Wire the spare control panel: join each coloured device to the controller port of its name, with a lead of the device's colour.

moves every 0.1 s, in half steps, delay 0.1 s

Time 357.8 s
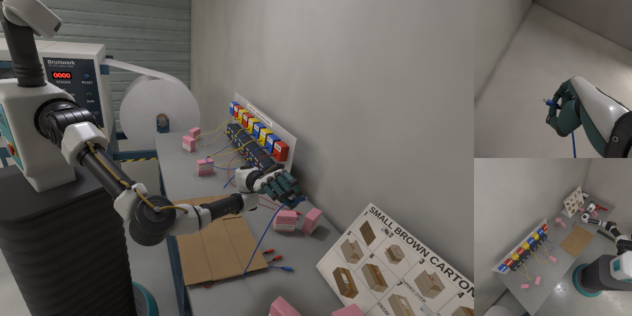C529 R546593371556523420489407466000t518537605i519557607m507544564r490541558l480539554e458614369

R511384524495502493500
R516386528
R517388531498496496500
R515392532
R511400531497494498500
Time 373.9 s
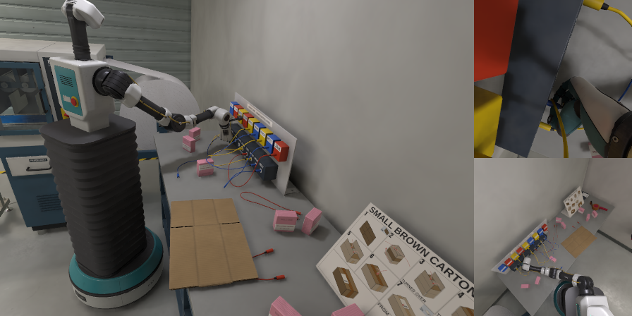C529 R504677648511549587517585450000t516537604i518558607m507544564r490541558l480539554e429630571

R496490499
R491490498
hold
hold
hold
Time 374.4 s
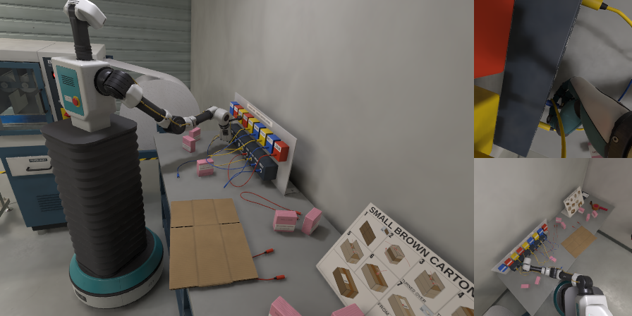C529 R503677648511549587518585450000t517537605i518558607m507544564r490541558l480539554e428632569

Rt501493501i501500498m500500510r500499508l500500504
R496492499t500486503i498513500
R497492500t500485504i498515500
Rt500492501i498513500l500500502
Rt500500499i500502500
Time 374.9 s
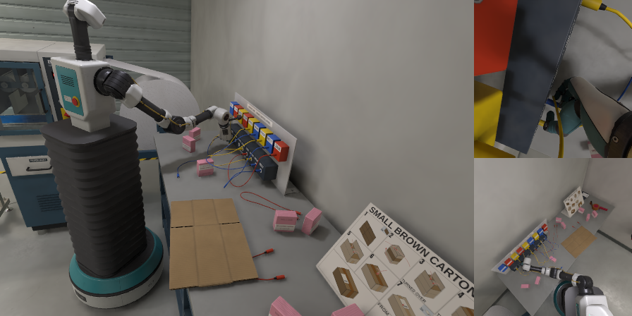C529 R503676648511548587518585451018t517524608i517570607m507544574r490540565l479539558e428632569

Rt500507497i501494499l500501501
Rt501516494i503483495m500500497r500501498l500501499
Rt502524489i504477489r500500497l500500497
Rt503521490i504481489m500500497r500500497l501500497
Rt501513495i501486493m500500497r500500497
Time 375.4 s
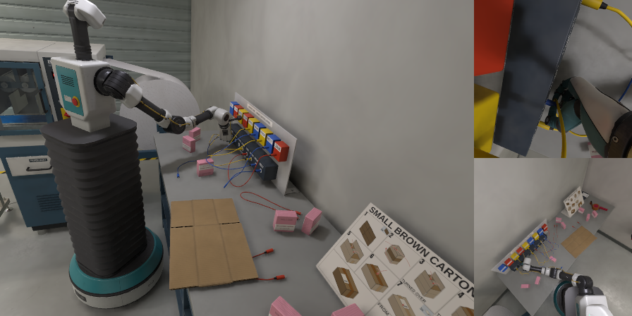C529 R503677648511549587518585450001t518536603i521561605m507544571r490540563l479539557e428632570

R499486489495494493500t501509496i500490495m500500497r500500497l501501498
R497476472484486482500t501505498i501493498m500500497r500500497l500500498
R479456458469478471500t501502499i501495498m500500497r500500497l500500498
R447430451460472464500t499498500i500498499m500500497r500500497l500500498
R413416455458472462500t499496502i500501501m500500497r500501498l500501498
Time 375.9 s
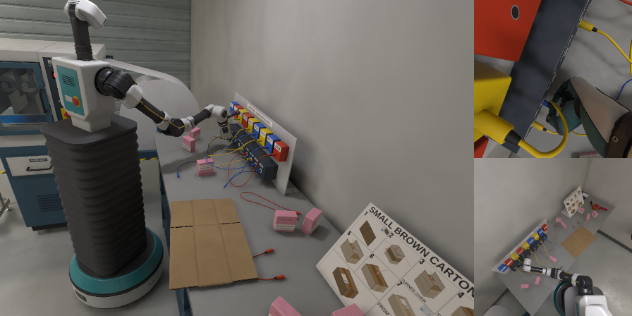C529 R501671642509559580535574442000t518539604i519558605m507544566r491540559l479539554e426635567

R398412465463480466500m500500501r499502501l500501501
R398406481466486468500m500500504r499501503l500500503
R407402493466488468500t500494501i499505501m500500506r500499504l500499504
R421402487465486467500t500491502i499507501m499500506r500500503
R438404469463480463500t500493502m499500506r500500502
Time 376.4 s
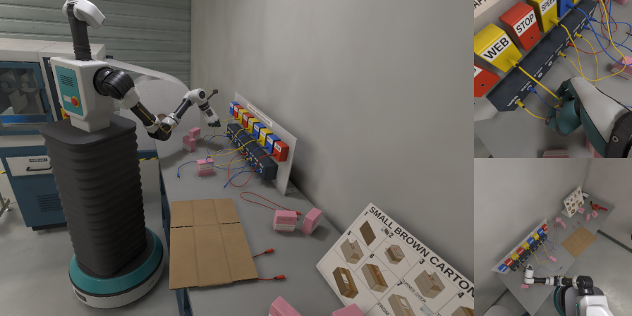C529 R478649635518577561562539432006t517532606i518563608m507544570r490540562l478539556e409644571

R453428456466466468500t500497500i499504500r500500502l500500502
R466466456473446479500r500500502
R475500460480430490500r500500502
R480518467487424497500i500499499r500500502l501500502
R480528474489424501500i500498499
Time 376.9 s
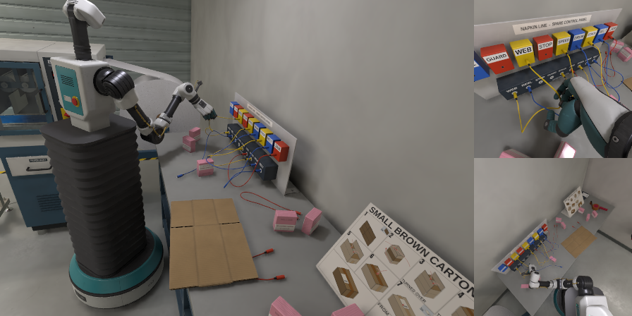C529 R469640625512586549591510461015t517527607i517570608m506544575r490541565l478539558e399648569

R480534477490424503500
R477536477491426505500i500497499
R474536475491430505500
R473536473492430507500i501496499
R472538471491430508500
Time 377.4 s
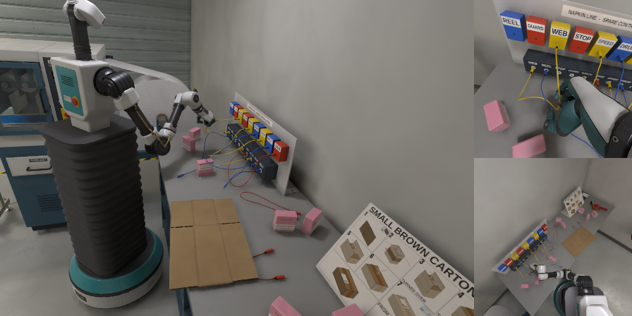C529 R463649619480590538597512523014t517527607i517569608m506544575r490540566l479539560e413652543

R472536468491430511500i500497499
R470536461491430511500
R469536453493428512500
R466536446493426512500
R470534438496426512500
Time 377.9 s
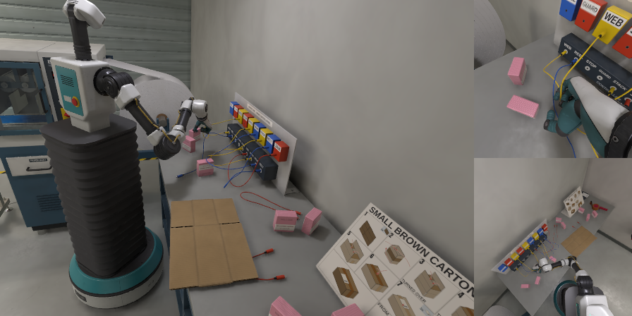C529 R456659607457590510564522574013t517527607i517567607m506544575r490540566l479539560e432638514

R469532430496426512500i500499500
R468530421497428513500
R464526416499430512500i500496500
R459528407500428513500m501500499
R451528398500428513500i501489500m501499499
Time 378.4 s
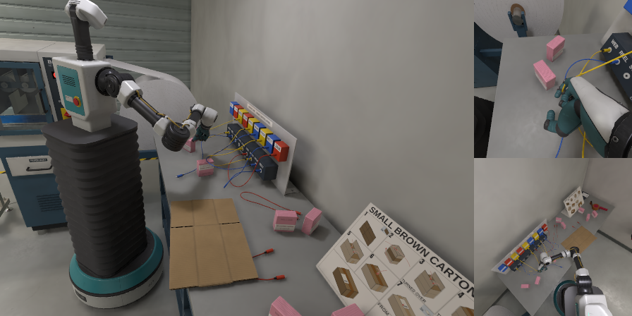C529 R452666590452586480508527596017t517527607i516575608m506544575r490540566l479539560e444618500

R459524397505430509500i501494500
R474518401505430509500i500501500
R484520404507430511500
R488522402507428511500
R491524401509428512500
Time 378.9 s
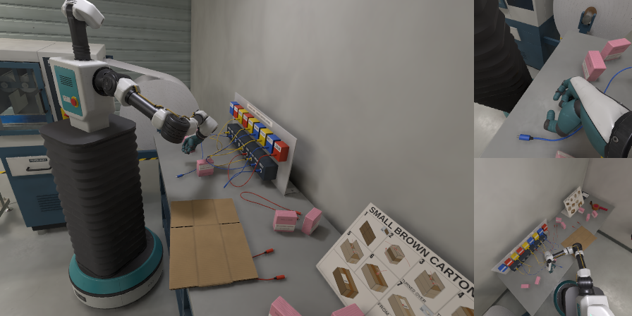C529 R443673562465583457448521583012t517527607i517567608m507543574r490540566l479539560e447606494

R491526404513426510500
R491526417518426509500
R492528435524426509500
R492528461527432508500
R492526481526442505500
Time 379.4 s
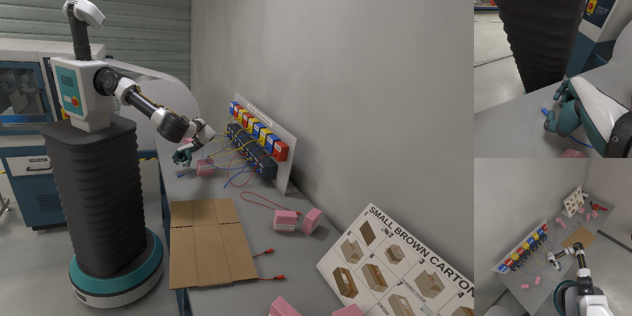C529 R442680542488589455407505536013t517527607i517567608m507543574r490540566l479539560e446604491

R494520495524452501500
R497514500520464500500
R498508503513476500500
hold
hold
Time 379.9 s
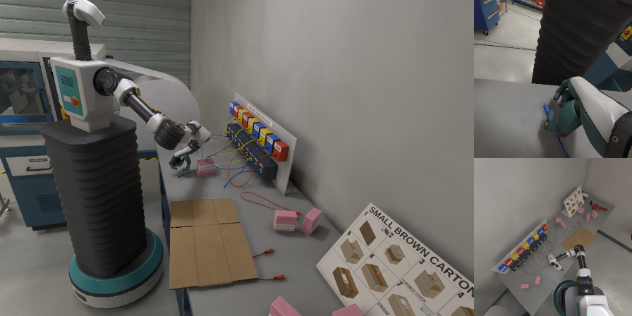C529 R441685541499595470400500503013t517527607i517567608m507543574r490540566l479539560e441611490

hold
R499498502
hold
R499500504
hold
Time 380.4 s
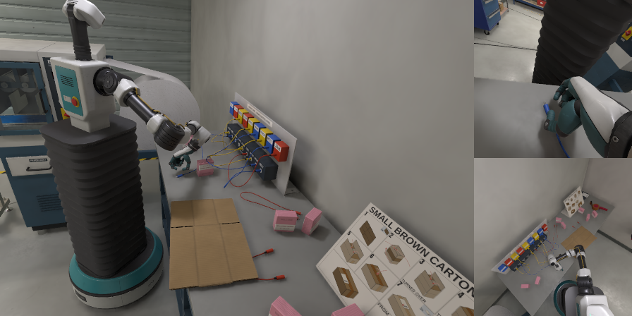C529 R441685541499595469400501503013t517527607i517567608m507543574r490540566l479539560e441612490

hold
hold
hold
hold
hold
